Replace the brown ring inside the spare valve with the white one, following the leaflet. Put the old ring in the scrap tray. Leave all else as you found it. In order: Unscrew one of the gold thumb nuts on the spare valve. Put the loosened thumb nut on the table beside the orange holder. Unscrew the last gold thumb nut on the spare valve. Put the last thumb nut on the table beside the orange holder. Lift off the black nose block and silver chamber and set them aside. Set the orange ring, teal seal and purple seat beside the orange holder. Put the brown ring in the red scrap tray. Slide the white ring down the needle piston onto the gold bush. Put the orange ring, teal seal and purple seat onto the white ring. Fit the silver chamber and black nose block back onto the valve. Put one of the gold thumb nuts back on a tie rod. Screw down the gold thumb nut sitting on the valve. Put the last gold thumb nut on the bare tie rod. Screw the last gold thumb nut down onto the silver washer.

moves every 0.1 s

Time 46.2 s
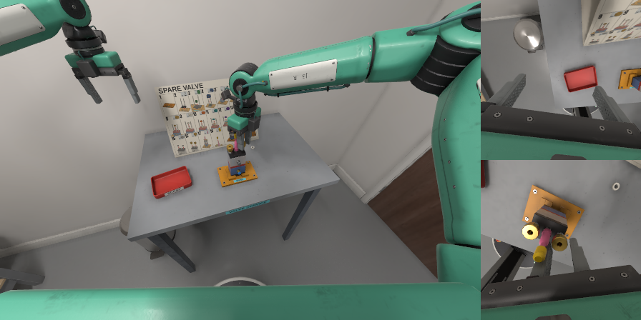C546 R501593356500600499562501578029e585513321 L401558370500600499600500502110e361520288

R501499499500491500500
R501499500500481500500
R501499501500464500500
R501499502500449500500
R501499502500441500500e503516506
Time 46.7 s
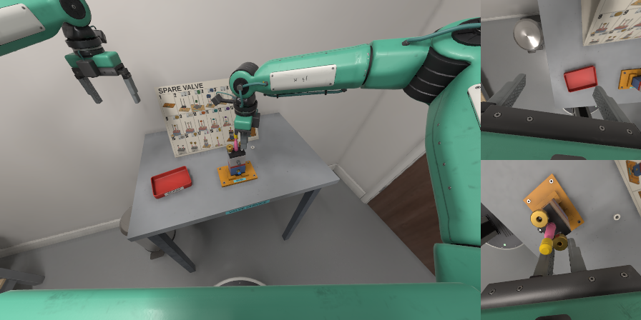C546 R501593357500600499506501600022e586518322 L401558370500600499600500502110e361520288

R500499502500440500500
R499499502500440500500
R499499502500440500500e500517506
R499500501500440500500
R499499500500444500500
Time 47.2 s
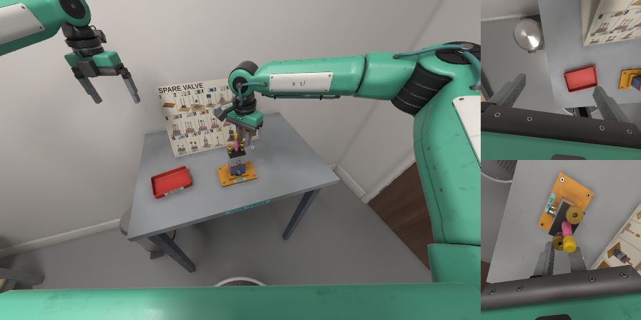C546 R500593358500600499413500550022e587526325 L401558370500600499600500502110e361520288

R499498500500464500500e498507503
R500497499
R501496498500498500500
hold
R501497499
hold
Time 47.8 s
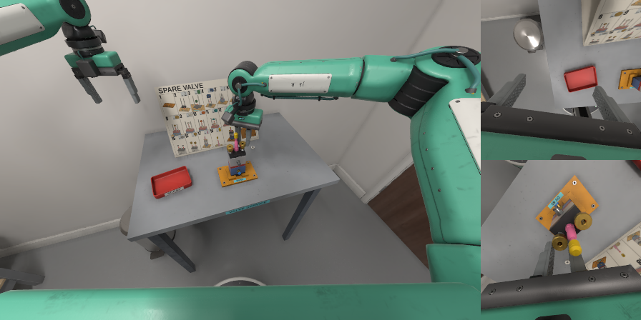C546 R500593358500600499405500530022e587527325 L401558370500600499600500502110e361520288

hold
R501497499500508500510
R502497498500520500507
R503498497500537501500
R504500497500551501500e499490497
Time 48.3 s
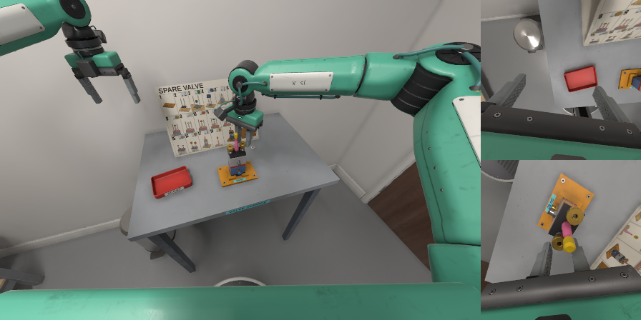C546 R500592358499600499424500565029e587526325 L401558370500600499600500502110e361520288

R504500497500558500500e497486496
R502500496500560500500e496487496
R501500495500560500500e496488496
R501500495500560500500e496488496
R501500495500560501500e493486496
